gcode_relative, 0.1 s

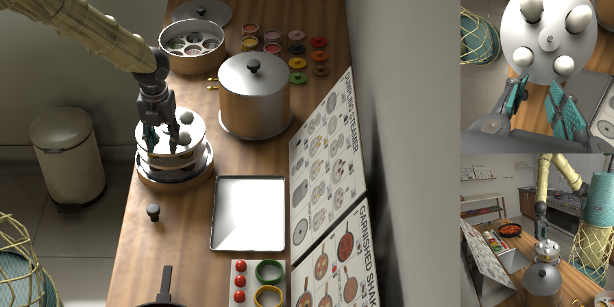R 708 -272 177, 1 1 -100, 93 -37 0, 43. Camera 621 -1546 1348, 14 70 -70, 97 -24 -5

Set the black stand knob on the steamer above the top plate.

G91 G1 X-10.0 Y-13.9 Z-13.0 A0.2 B0.4 C3.0 S43.0
